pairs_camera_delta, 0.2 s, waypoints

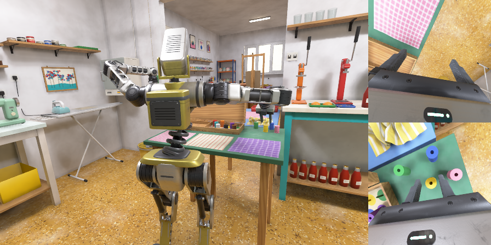R 572 -12 1303, 30 79 53, 79 10 -60, 44. L -213 -154 1371, 5 97 23, -97 -1 26, 110. Base. Camera 399, -5 -97 -23

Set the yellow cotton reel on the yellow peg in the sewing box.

R: position x=+0 y=+3 z=+1 | base forward=+0 left=+0 turn_left=+0.0
